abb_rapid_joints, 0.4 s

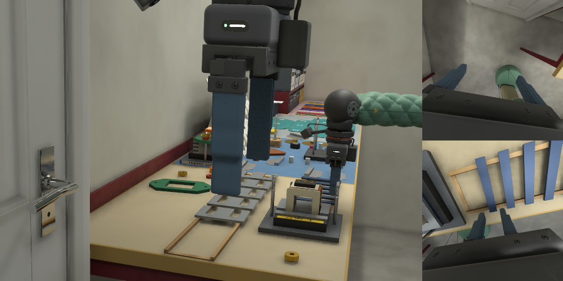R joints 122 83 -114 126 -82 93 45, 562 -462 50, 1 1 -100, -3 -100 -1, 33. L joints -7 125 23 108 128 -91 28, 605 469 321, 0 0 -100, 0 -100 0, 110. Torso joints 479. Base. Camera 518 893 422, 26 -95 -19, -96 -27 4
T_ROB_R: MoveAbsJ [121.9,82.6,-113.6,126.1,-82.4,93.5,44.6], vmax, fine, tool0;
T_ROB_R: g_MoveTo 32.6;
T_ROB_L: MoveAbsJ [-7.0,125.3,23.4,107.7,127.5,-91.3,27.8], vmax, fine, tool0;
T_ROB_L: g_MoveTo 110.0;
Set_torso [479.4];
Set_base [0.0,0.0,0.0];

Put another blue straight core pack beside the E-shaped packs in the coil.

T_ROB_R: MoveAbsJ [119.5,82.6,-114.4,126.4,-84.4,91.7,44.7], vmax, fine, tool0;
